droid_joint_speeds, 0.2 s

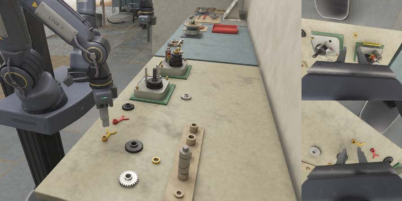R joints -12 15 -12 122 -24 46 -19, 360 -231 942, 0 0 -100, -58 81 0, 33. L joints -27 -5 -32 114 -24 70 5, 328 315 1053, 1 0 -100, -3 100 0, 33. Torso joints 518. Base. Camera 679 -784 1358, -25 84 -49, 96 29 0

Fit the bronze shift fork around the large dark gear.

[0.12, 0.08, 0.09, 0.10, -0.09, -0.16, -0.59, 0.70, 0.18, -0.42, -0.15, -0.02, -0.22, 0.26, -0.53, 0.70, 0.000, 0.000, 0.000, 0.00]
